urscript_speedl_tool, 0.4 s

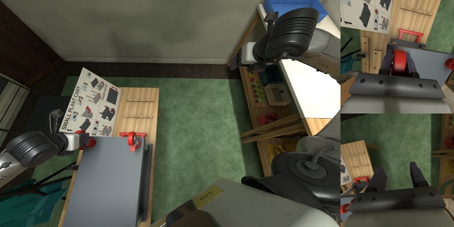R 266 340 327, 1 91 42, 100 0 -2, 58. L -374 502 87, 1 94 34, 100 0 -2, 26. Base. Head -29 69. Camera 868, 0 93 36, 100 0 0

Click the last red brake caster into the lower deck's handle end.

speedl(in_tool([0.000, 0.000, 0.000, 0.00, 0.00, 0.00]), a=5) # right
rq_move(98) # right
speedl(in_tool([-0.007, 0.000, 0.022, 0.00, 0.00, 0.00]), a=5) # left
rq_move(254) # left
set_base([0.000, 0.000, 0.000])
set_head([0.00, 0.00])
